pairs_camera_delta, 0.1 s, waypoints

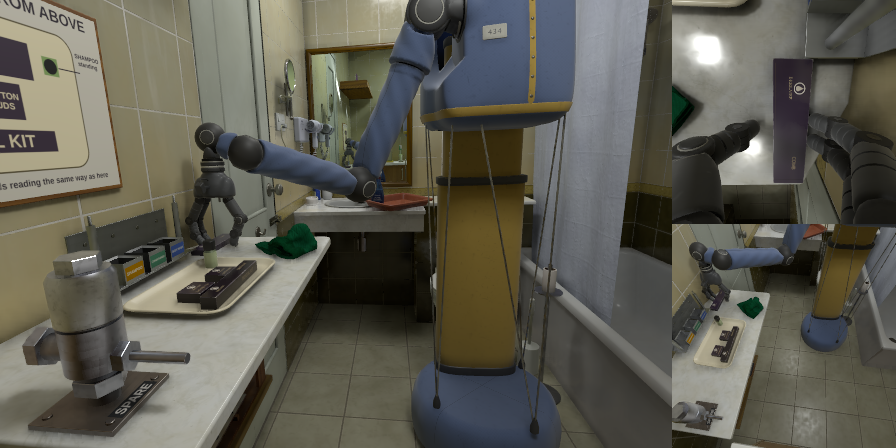R -315 39 992, 2 98 17, -98 -1 20, 63, tips 0 -43 176, 15 41 177, -15 42 177. Base. Camera 254, -4 -98 -21

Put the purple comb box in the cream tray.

position x=+0 y=+2 z=+0 rotation rx=-0.1 ry=+0.0 rz=+0.1 grip=-22 thumb thumb_x=+0 thumb_y=+6 thumb_z=+0 index index_x=+0 index_y=-4 index_z=+0 middle middle_x=+0 middle_y=-6 middle_z=+0 | base forward=+0 left=+0 turn_left=+0.0
